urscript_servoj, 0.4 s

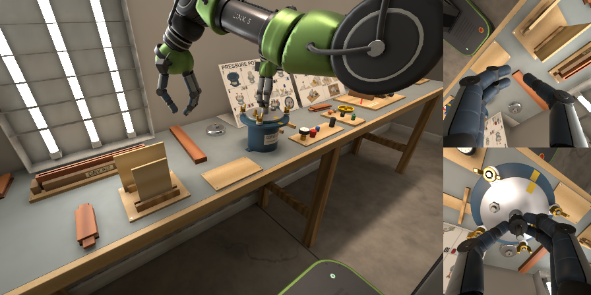R joints -34 13 81 -35 -94 -91, 500 -2 179, -5 8 -100, -54 84 10, 21, tips 0 -20 144, 12 18 146, -12 18 146. L joints 11 -6 114 -20 -73 -149, 463 334 242, 0 0 -100, 75 67 0, 19, tips 0 18 145, 12 -18 147, -12 -17 147. Torso joints 835. Base. Camera -44 535 428, 73 -46 -50, -55 -83 -4
servoj([-0.5853, 0.2341, 1.4111, -0.6043, -1.6358, -1.5956]) # right
rq_move(213) # right
set_thumb([0.000, -0.020, 0.144]) # right
set_index([0.012, 0.018, 0.146]) # right
set_middle([-0.012, 0.018, 0.146]) # right
servoj([0.1951, -0.1097, 1.9849, -0.3521, -1.2665, -2.6084]) # left
rq_move(217) # left
set_thumb([0.000, 0.018, 0.145]) # left
set_index([0.012, -0.018, 0.147]) # left
set_middle([-0.012, -0.017, 0.147]) # left
set_torso([0.835])
set_base([0.000, 0.000, 0.0000])

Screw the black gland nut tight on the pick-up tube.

servoj([-0.5641, 0.3276, 1.2803, -0.5103, -1.9631, -1.0260]) # right
rq_move(241) # right
set_thumb([0.000, -0.019, 0.144]) # right
set_index([0.012, 0.017, 0.145]) # right
servoj([0.1952, -0.1105, 1.9860, -0.3518, -1.2666, -2.6085]) # left
set_base([0.000, 0.000, 0.0002])
